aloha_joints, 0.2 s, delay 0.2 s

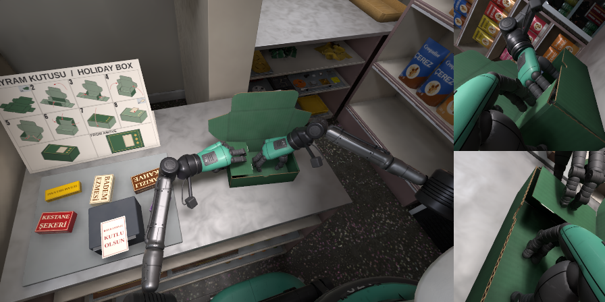R joints 46 37 -54 87 78 -61 -45, 497 -93 16, 1 0 -100, 25 97 0, 46, tips 16 16 125, 24 77 125, 6 77 125, -10 40 66, -21 39 60. L joints 30 22 -26 77 104 -64 -97, 518 32 67, 27 -61 -74, 9 78 -61, 53, tips 14 -12 124, 24 -79 125, 6 -80 126, -10 -40 66, -22 -39 59. Torso joints 284. Base. Camera 148 205 696, 54 -21 -81, -29 -95 5
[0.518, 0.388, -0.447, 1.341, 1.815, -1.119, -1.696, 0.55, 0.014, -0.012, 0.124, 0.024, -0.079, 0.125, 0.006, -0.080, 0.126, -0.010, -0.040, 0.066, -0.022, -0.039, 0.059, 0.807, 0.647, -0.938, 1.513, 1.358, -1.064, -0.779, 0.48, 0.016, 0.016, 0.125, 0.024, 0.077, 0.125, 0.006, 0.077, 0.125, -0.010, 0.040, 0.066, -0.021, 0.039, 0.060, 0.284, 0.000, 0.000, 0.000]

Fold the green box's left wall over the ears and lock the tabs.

[0.536, 0.388, -0.461, 1.331, 1.795, -1.116, -1.682, 0.39, 0.016, -0.016, 0.124, 0.024, -0.078, 0.126, 0.006, -0.077, 0.126, -0.010, -0.040, 0.066, -0.022, -0.039, 0.059, 0.788, 0.637, -0.943, 1.480, 1.366, -1.043, -0.815, 0.32, 0.016, 0.026, 0.124, 0.023, 0.076, 0.126, 0.007, 0.078, 0.126, -0.010, 0.041, 0.065, -0.021, 0.039, 0.060, 0.283, 0.000, 0.000, 0.000]
